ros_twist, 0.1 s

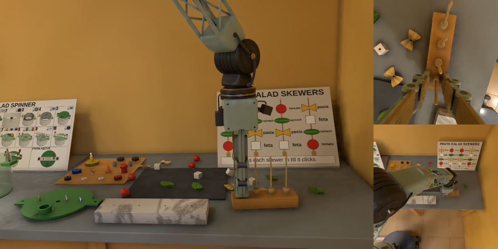R 850 164 60, 0 0 -100, -47 -88 0, 30. Base. Camera 405 -496 404, 40 89 -21, 90 -42 -6

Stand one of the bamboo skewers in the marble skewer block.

twist: {linear: {x: 0.002, y: -0.001, z: -0.004}, angular: {x: 0.00, y: 0.00, z: 0.00}}
gripper: {position: 0.000}
cmd_vel: {linear: {x: 0.000, y: 0.000}, angular: {z: 0.00}}
